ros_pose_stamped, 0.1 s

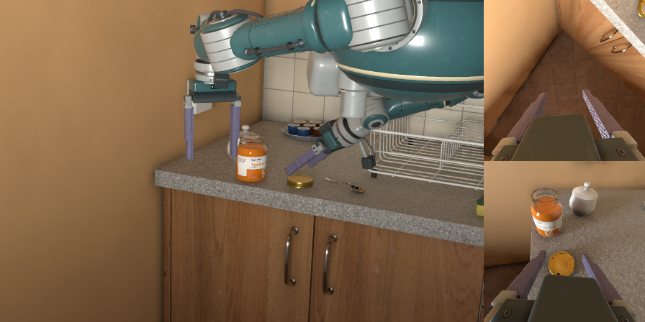R 321 -355 44, 73 -17 -67, -23 -97 0, 74. L 377 -25 147, 0 0 -100, -72 -69 0, 74. Camera -271 1190 526, 42 -87 -28, -90 -44 3
right_pose: {position: {x: 0.3205, y: -0.3546, z: 0.0436}, orientation: {x: 0.907, y: -0.105, z: 0.406, w: 0.047}}
right_gripper: {position: 0.0740}
left_pose: {position: {x: 0.3770, y: -0.0250, z: 0.1467}, orientation: {x: 0.919, y: -0.394, z: 0.000, w: 0.003}}
left_gripper: {position: 0.0741}

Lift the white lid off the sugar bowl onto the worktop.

right_pose: {position: {x: 0.3393, y: -0.3742, z: 0.0904}, orientation: {x: 0.913, y: -0.154, z: 0.373, w: 0.056}}
right_gripper: {position: 0.0420}
left_pose: {position: {x: 0.3773, y: -0.0255, z: 0.1471}, orientation: {x: 0.919, y: -0.394, z: 0.000, w: 0.003}}
